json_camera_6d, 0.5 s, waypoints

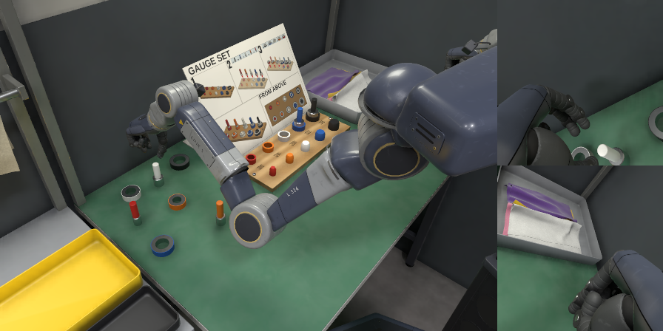R 571 -237 1154, -3 70 71, -32 -68 66, 0, tips 21 44 80, 17 48 124, 6 43 74, -10 40 66, -22 39 60. L -243 -40 1031, -5 74 68, 83 41 -39, 31, tips 15 -24 124, 24 -70 125, 7 -70 125, -10 -41 65, -22 -39 59. Base. Camera 1602, 0 -76 -65
{"right": {"position": [0.571, -0.237, 1.154], "rotation": [-0.948, 0.202, -0.244, -0.315, -0.683, 0.659], "gripper": 0.000, "thumb": [0.021, 0.044, 0.080], "index": [0.017, 0.048, 0.124], "middle": [0.006, 0.043, 0.074], "ring": [-0.010, 0.040, 0.066], "little": [-0.022, 0.039, 0.060]}, "left": {"position": [-0.243, -0.040, 1.031], "rotation": [0.558, -0.542, 0.629, 0.829, 0.406, -0.385], "gripper": 0.031, "thumb": [0.015, -0.024, 0.124], "index": [0.024, -0.070, 0.125], "middle": [0.007, -0.070, 0.125], "ring": [-0.010, -0.041, 0.065], "little": [-0.022, -0.039, 0.059]}, "base": [0.000, 0.000, 0.000]}

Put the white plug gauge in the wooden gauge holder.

{"right": {"position": [0.571, -0.237, 1.154], "rotation": [-0.949, 0.202, -0.244, -0.315, -0.683, 0.659], "gripper": 0.000, "thumb": [0.021, 0.044, 0.081], "index": [0.017, 0.047, 0.124], "middle": [0.006, 0.043, 0.074], "ring": [-0.010, 0.040, 0.066], "little": [-0.023, 0.039, 0.060]}, "left": {"position": [-0.245, 0.012, 1.077], "rotation": [0.552, -0.543, 0.633, 0.832, 0.409, -0.374], "gripper": 0.031, "thumb": [0.015, -0.024, 0.124], "index": [0.024, -0.071, 0.125], "middle": [0.007, -0.070, 0.125], "ring": [-0.010, -0.041, 0.065], "little": [-0.022, -0.039, 0.060]}, "base": [0.000, 0.000, 0.000]}
